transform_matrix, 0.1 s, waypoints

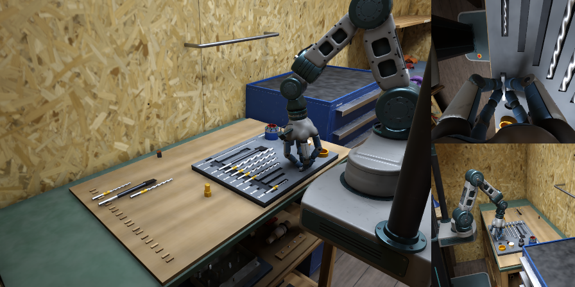R 312 -97 54, -20 -7 -98, 70 -71 -10, 15, tips 0 -15 156, 17 0 157, 0 19 157, -14 0 156. Base. Camera -178 757 567, 67 -62 -42, -69 -73 -3
matrix: 0.689 0.696 -0.202 0.312 0.699 -0.712 -0.066 -0.097 -0.190 -0.096 -0.977 0.054; gripper: 0.015; thumb: 0.000 -0.015 0.156; index: 0.017 0.000 0.157; middle: 0.000 0.019 0.157; ring: -0.014 0.000 0.156
base: 0.000 0.000 0.000

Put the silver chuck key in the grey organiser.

matrix: 0.694 0.695 -0.189 0.314 0.705 -0.709 -0.021 -0.098 -0.149 -0.118 -0.982 0.053; gripper: 0.000; thumb: 0.001 0.002 0.146; index: -0.018 0.002 0.132; middle: 0.003 -0.013 0.135; ring: 0.008 0.002 0.142
